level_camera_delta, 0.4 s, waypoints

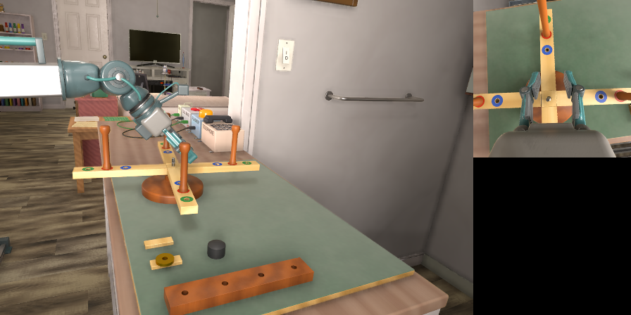R -99 240 752, 65 73 20, 30 0 -95, 43. Camera 353, 2 31 95, 100 -7 0

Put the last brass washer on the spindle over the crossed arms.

R461504331502528489500
